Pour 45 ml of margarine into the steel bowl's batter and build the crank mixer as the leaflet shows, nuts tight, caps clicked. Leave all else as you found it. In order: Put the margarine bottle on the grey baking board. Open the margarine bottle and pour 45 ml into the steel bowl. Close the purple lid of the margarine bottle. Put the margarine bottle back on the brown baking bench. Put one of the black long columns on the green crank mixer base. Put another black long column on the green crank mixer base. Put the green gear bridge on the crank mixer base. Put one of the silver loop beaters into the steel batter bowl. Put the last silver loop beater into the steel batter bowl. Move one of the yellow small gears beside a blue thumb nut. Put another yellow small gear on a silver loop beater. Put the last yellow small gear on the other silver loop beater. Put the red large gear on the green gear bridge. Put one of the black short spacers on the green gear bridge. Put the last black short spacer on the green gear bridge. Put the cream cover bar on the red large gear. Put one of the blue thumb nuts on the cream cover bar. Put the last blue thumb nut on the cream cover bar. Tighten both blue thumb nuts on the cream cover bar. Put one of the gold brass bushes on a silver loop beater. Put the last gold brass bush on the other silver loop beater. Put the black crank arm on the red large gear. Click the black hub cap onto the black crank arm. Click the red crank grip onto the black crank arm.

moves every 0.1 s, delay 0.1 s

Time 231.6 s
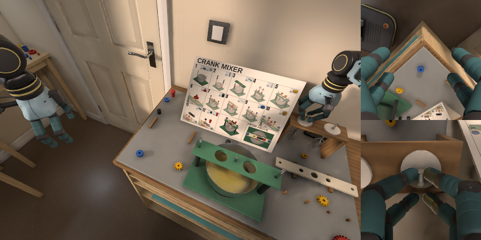C550 R622622361500600500410500544005t518489631i519511631m481509631r481491631e610557286 L419595326500600500467500594073t519545631i519455631m481455631r481544631e377549262 E500550

Rm500501500r500504500
Rt500502500i500496499m500497499r500503499
Rt500506498i500490497m500491496r500508496
Rt500510496i500485493m500485493r500513493
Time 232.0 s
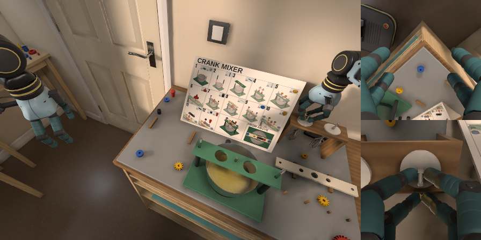C550 R622622361500600500410500543005t518489631i519510631m481508631r481494631e610557286 L419595326500600500467500594073t519545631i519455631m481455631r481544631e377549262 E500550

R500492499i500485493m500485493r500513493
R500477499t500510496m500485493r500513493
R500460499
R500446498t500509496
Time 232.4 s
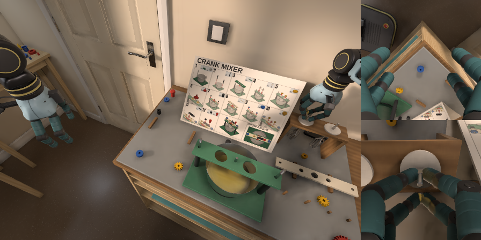C550 R622617361500600500410500543002t518491630i519509630m481506630r481495630e610554285 L419595326500600500467500594073t519545631i519455631m481455631r481544631e377549262 E500550

R500438498
R499435498
R494440495
R486449489
